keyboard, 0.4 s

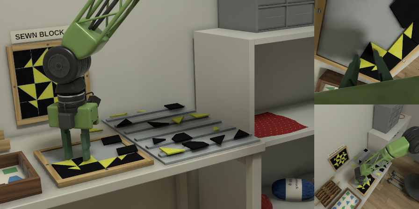R -217 426 1078, 0 100 0, 95 0 -30, 37. Base. Camera 442, -1 27 96, 100 5 0

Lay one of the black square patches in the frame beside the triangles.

> d3 r17 w1 q1 z17
